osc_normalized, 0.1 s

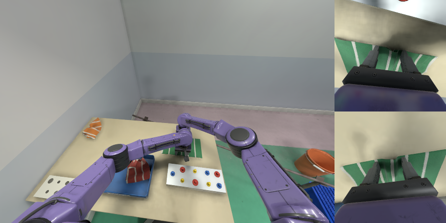R 597 -79 814, 1 0 -100, -5 -100 0, 60. L 479 -73 815, 4 -1 -100, 5 100 0, 60. Base. Head 3 44. Camera 130 4 1536, 72 4 -69, 5 -100 0

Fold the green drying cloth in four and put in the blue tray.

[0.000, 0.000, 0.000, 0.000, 0.000, 0.000, -0.27, 0.000, 0.000, 0.000, 0.000, 0.000, 0.000, -0.28, 0.000, 0.000, 0.000, 0.000, 0.000]
